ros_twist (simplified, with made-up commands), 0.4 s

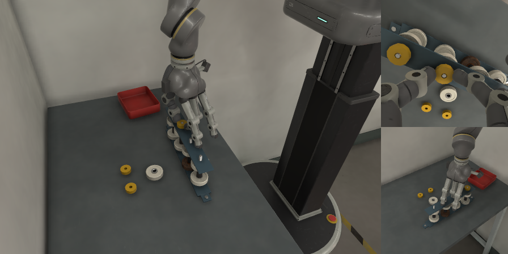R 506 31 120, 0 0 -100, -40 92 0, 22, tips 0 -24 175, 30 95 177, 0 21 177, -30 94 176. Base. Camera 725 641 629, -29 -72 -63, -94 35 2

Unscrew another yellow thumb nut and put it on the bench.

twist: {linear: {x: -0.001, y: -0.002, z: 0.001}, angular: {x: 0.00, y: 0.00, z: 1.99}}
gripper: {position: 0.007}
thumb: {thumb_x: 0.000, thumb_y: 0.000, thumb_z: 0.000}
index: {index_x: 0.000, index_y: 0.000, index_z: 0.000}
middle: {middle_x: 0.000, middle_y: 0.000, middle_z: 0.000}
ring: {ring_x: 0.000, ring_y: 0.000, ring_z: 0.000}
cmd_vel: {linear: {x: 0.000, y: 0.000}, angular: {z: 0.000}}
